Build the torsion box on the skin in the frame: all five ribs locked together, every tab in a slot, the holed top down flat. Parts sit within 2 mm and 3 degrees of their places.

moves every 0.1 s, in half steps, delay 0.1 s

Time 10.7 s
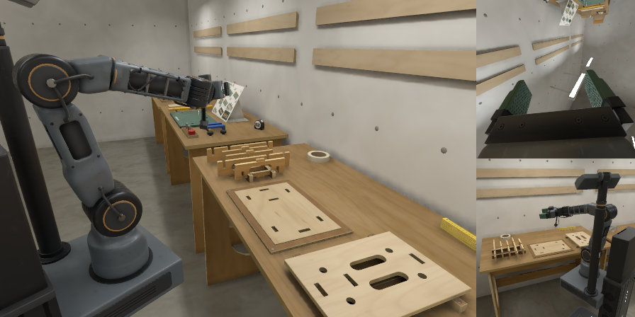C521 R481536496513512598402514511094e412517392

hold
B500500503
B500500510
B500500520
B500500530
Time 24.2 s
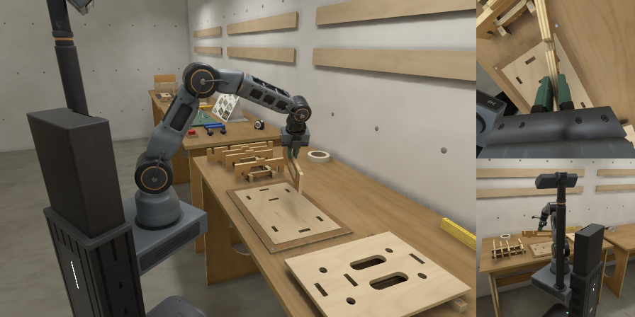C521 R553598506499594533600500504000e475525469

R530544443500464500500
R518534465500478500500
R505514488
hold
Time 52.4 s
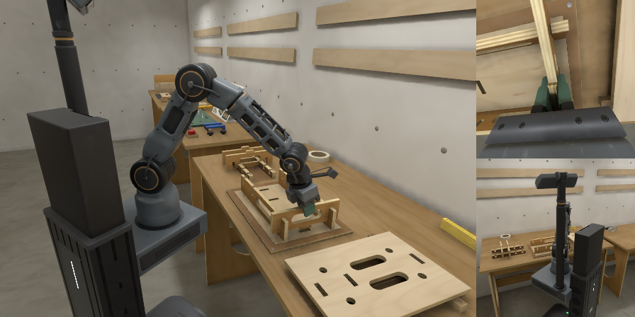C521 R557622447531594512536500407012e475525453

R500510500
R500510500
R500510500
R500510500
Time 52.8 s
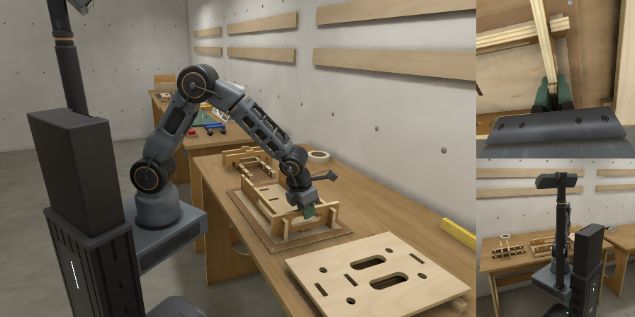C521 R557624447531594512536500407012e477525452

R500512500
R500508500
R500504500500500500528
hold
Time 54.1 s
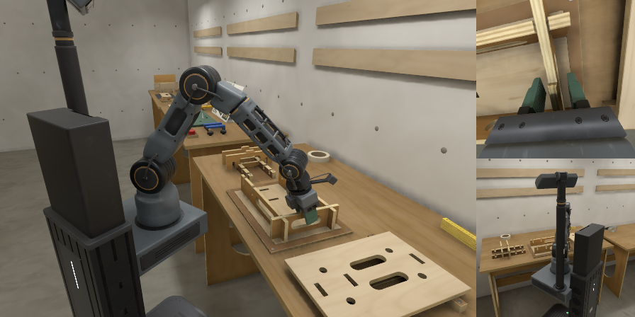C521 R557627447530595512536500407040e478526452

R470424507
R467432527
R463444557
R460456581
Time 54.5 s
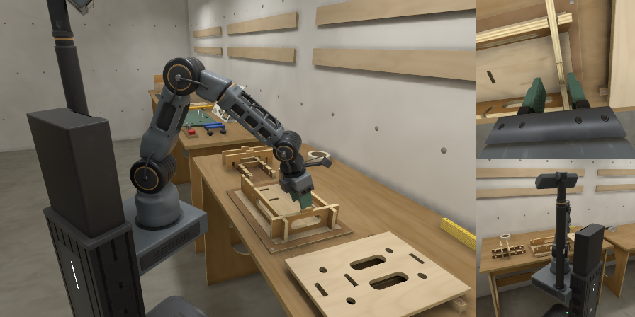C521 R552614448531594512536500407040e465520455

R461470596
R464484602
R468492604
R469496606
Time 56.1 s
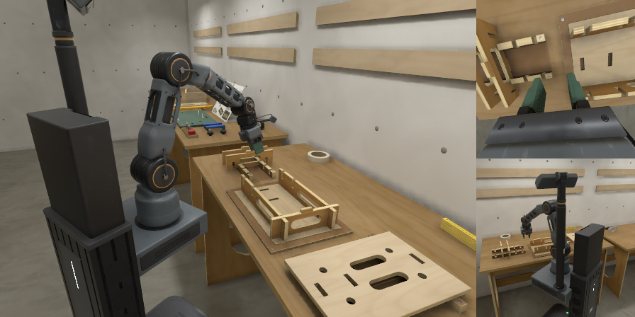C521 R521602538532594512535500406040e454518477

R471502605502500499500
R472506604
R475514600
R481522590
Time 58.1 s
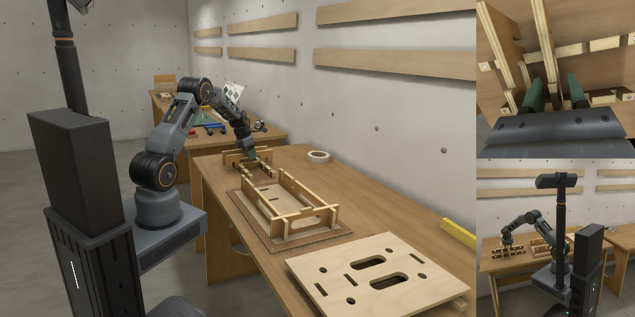C521 R518626579532594512535501406040e465539508

hold
R500500500
hold
hold
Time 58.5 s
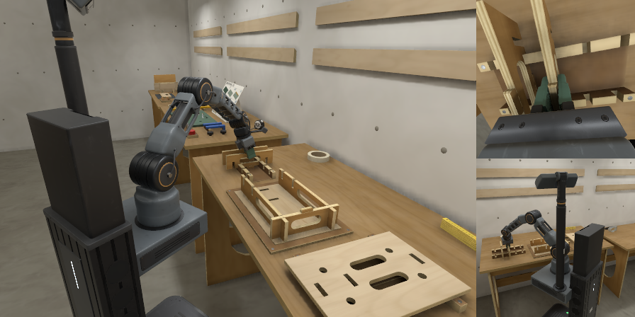C521 R517626579532594512535501406012e465539509

hold
R500468500
R500432500
R500406500
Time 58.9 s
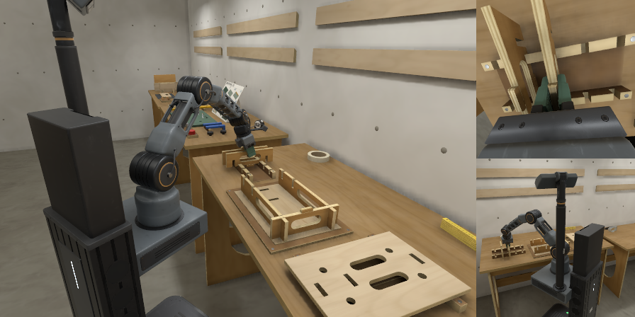C521 R518621579532594513535501406012e465538508

R501402502
R501414502
R500434500
R500464500
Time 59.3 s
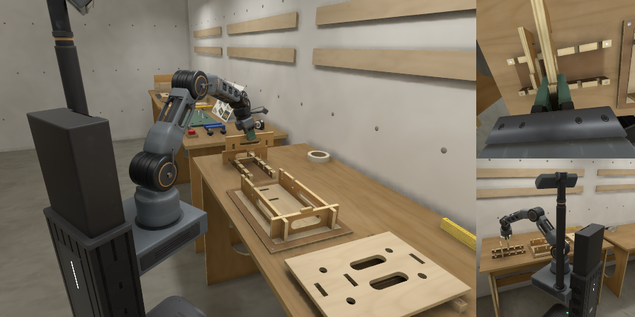C521 R517603579532594513535501406012e462533503

R500488500
hold
hold
R510494465
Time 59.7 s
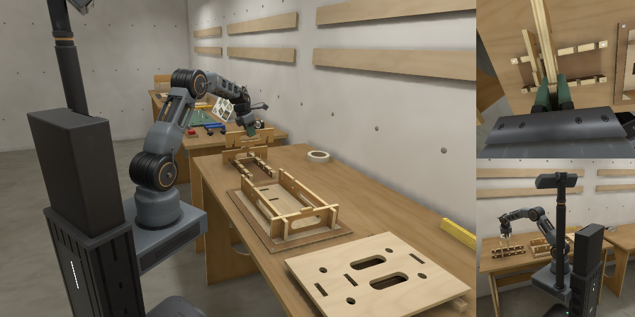C521 R517599579532594512535501406012e461532502

R520490428
R523484405
R524484398
R526484393
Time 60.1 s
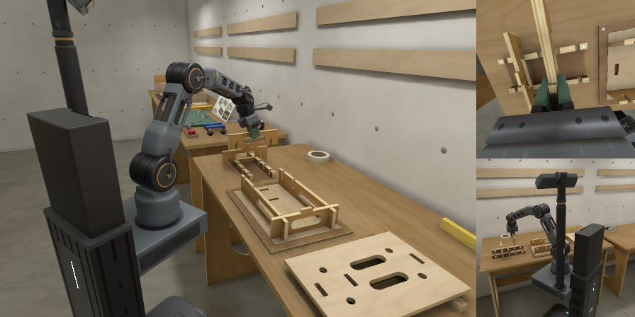C521 R521596564532594513535501406012e460526493

R527484392
R528486393
R527490394
R526492393
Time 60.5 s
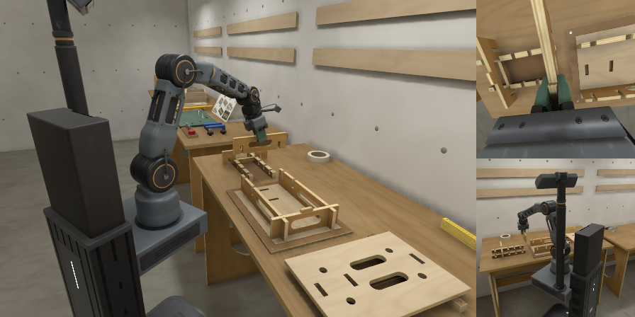C521 R528593540532594513535501406012e456519479

R527494392
R527502392
R527510394
R525520400
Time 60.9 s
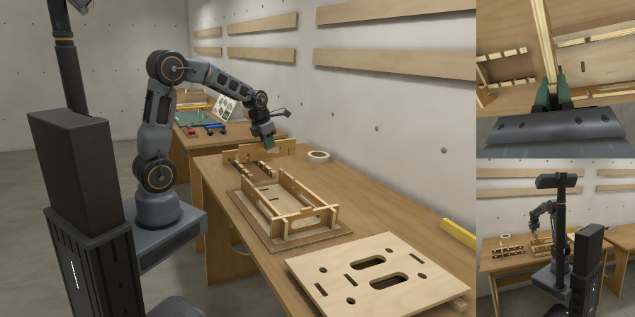C521 R533593516532594513535501406012e451516469

R523534408
R518550433
R510560460
R504560482
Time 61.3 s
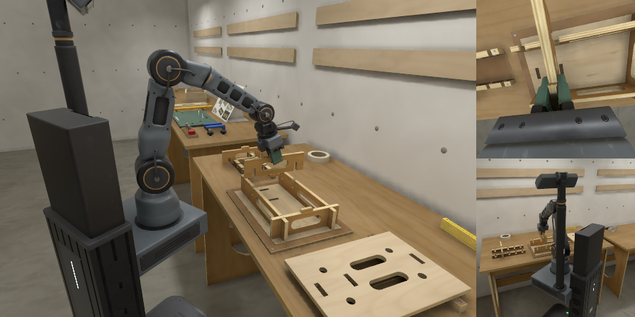C521 R538602499532594513535501406012e452516465

R500552496
R500546500
R498542501
R500524500
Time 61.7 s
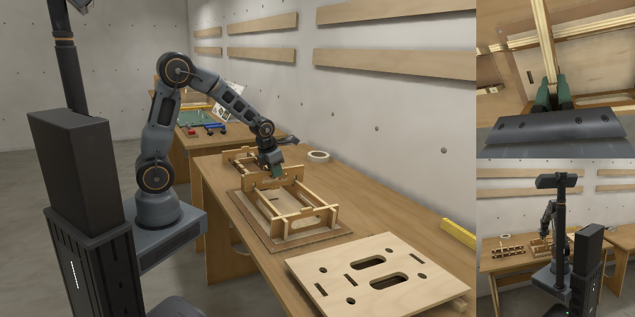C521 R538614497532594512535500406012e458517467

hold
hold
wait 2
R498502501500498500500
R499504503
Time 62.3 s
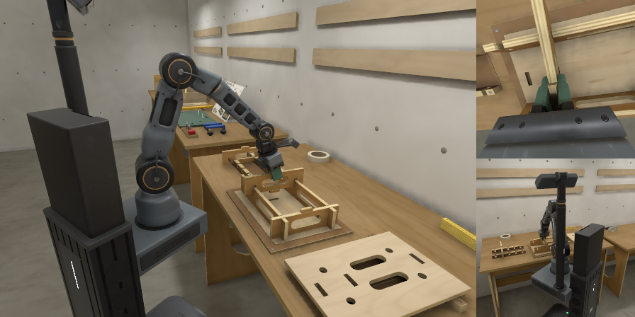C521 R538616497532594512535500406012e459518467

R501506502
R500508500
R500510500
R500512500
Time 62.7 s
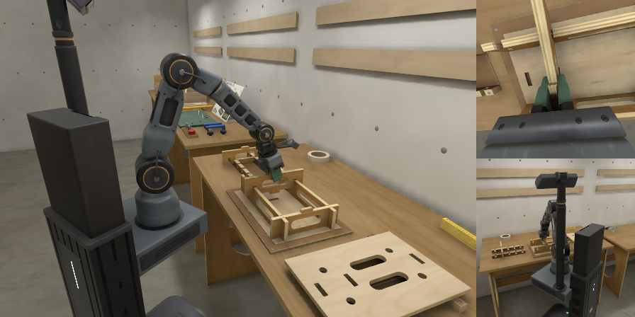C521 R538617498532594512536500407012e460518468

R500512500
R500510500
R500510500
R500510500
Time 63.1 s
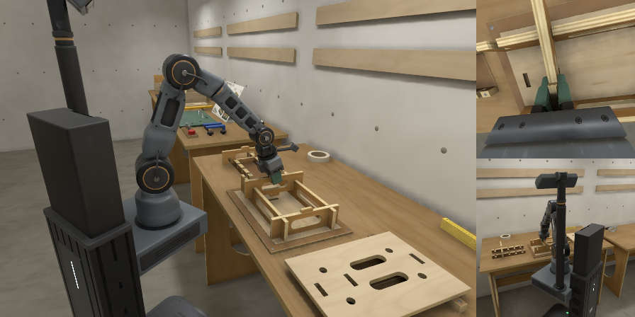C521 R538620498532594512536500407012e462519468

R500510500
R500512500
R500512500
R500510500
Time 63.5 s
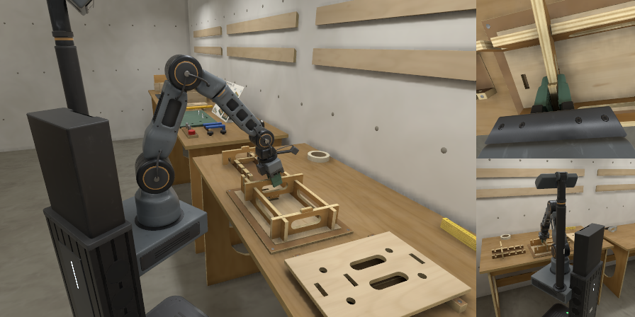C521 R538622498532594512536500407012e463520469

R500510500
R500510500
R500510500
R500512500
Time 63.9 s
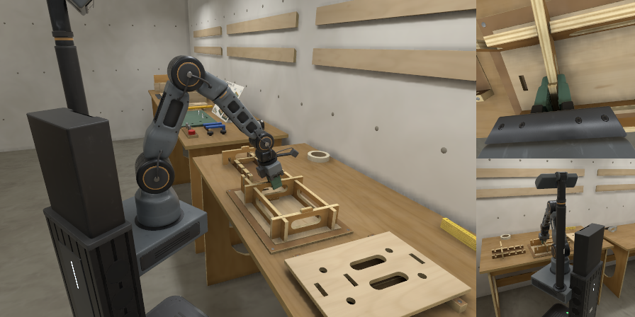C521 R538625498532594512536500407012e465520470

R500510500
hold
R500502500500500500528
R500500500
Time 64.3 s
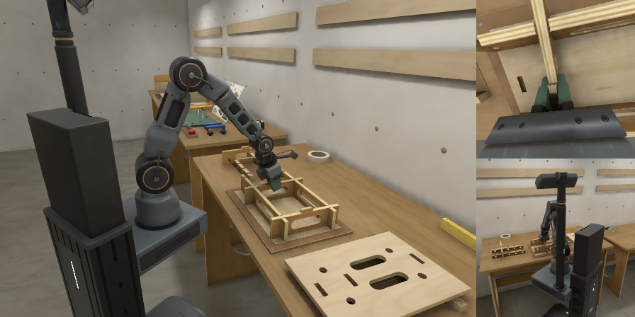C521 R538627498532594513536500407012e466521470

hold
hold
hold
hold
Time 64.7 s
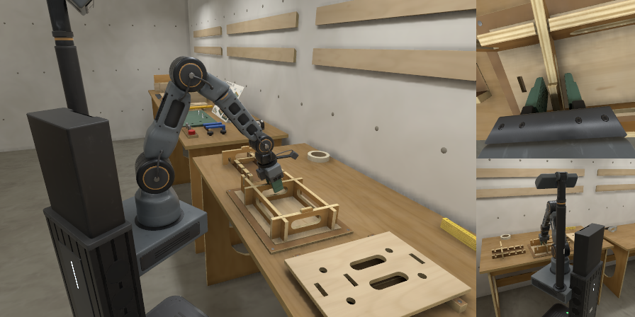C521 R538627498532594513536500407037e466521470

hold
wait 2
R489468497
R477436495
R469424506
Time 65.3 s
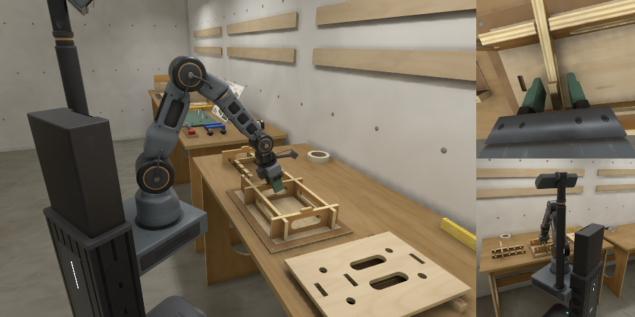C521 R537624497532594512536500407040e464520469

R469432526
R466444555
R464456579
R467470593
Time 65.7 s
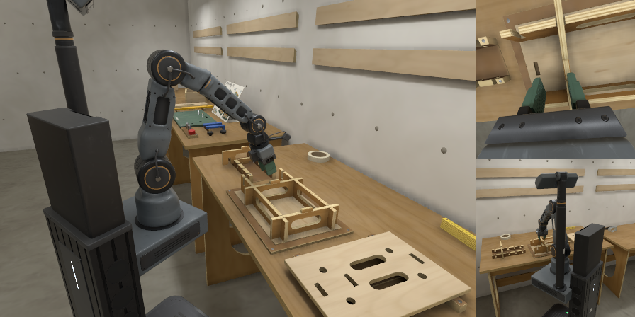C521 R530609503532594513536500407040e451516466

R468482600500500500500
R469492601
R470496603
R471496605502500499500
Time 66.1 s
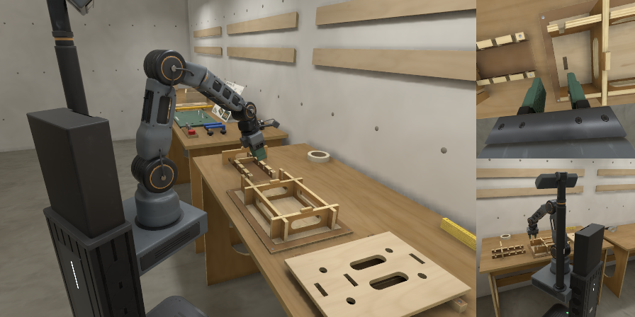C521 R522604524533594512535500407040e450516470

R471498605
R472498604
R472498604
R472498602
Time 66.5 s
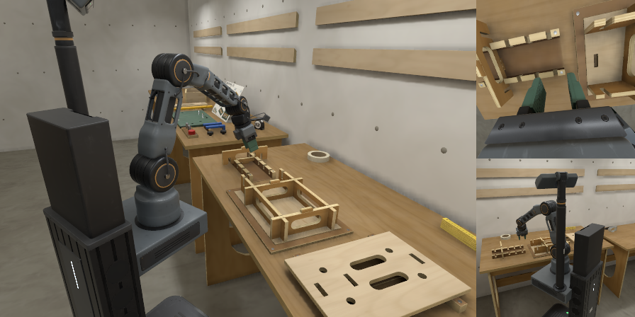C521 R516603547533594512535500406040e454519481

R472498602
R472500604
R474504603502500499500
R479512598
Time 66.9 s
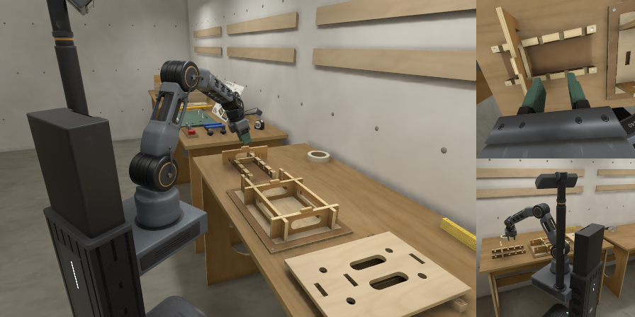C521 R510603570533594512535500406040e456526495

R484522588
R494530565
R503534539
R507522517
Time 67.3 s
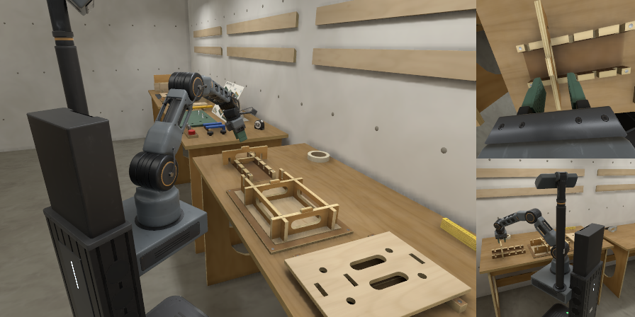C521 R506606588533594513535500406040e458536508

hold
hold
hold
R505516502
